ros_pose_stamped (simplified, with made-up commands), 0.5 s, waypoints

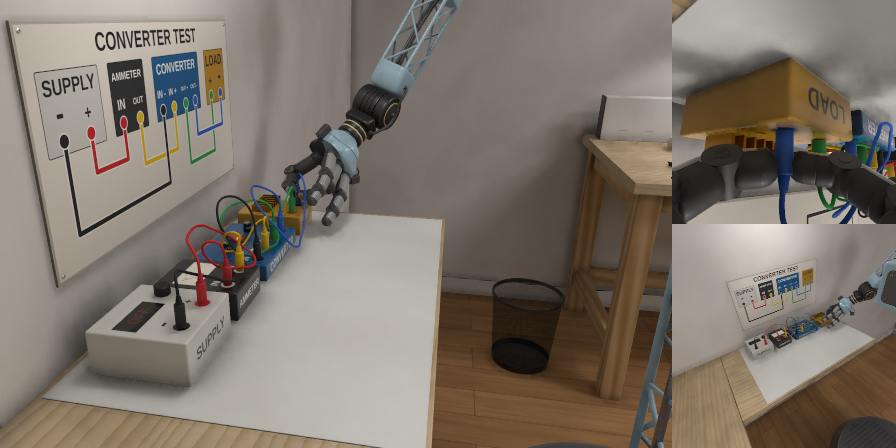R 697 -113 60, 48 66 -59, -80 59 1, 5, tips 0 -16 155, 30 94 177, 0 13 158, -30 95 176. Camera 333 932 408, 24 -91 -35, -97 -26 0
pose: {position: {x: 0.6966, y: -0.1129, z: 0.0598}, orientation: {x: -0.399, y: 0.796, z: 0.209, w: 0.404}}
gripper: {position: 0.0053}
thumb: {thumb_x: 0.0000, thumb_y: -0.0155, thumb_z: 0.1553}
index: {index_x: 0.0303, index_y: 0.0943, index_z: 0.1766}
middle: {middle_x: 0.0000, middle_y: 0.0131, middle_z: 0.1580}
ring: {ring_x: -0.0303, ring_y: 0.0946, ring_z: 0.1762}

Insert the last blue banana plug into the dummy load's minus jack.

pose: {position: {x: 0.6964, y: -0.1122, z: 0.0607}, orientation: {x: -0.398, y: 0.795, z: 0.210, w: 0.406}}
gripper: {position: 0.0079}
thumb: {thumb_x: 0.0000, thumb_y: -0.0173, thumb_z: 0.1551}
index: {index_x: 0.0303, index_y: 0.0942, index_z: 0.1767}
middle: {middle_x: 0.0000, middle_y: 0.0135, middle_z: 0.1577}
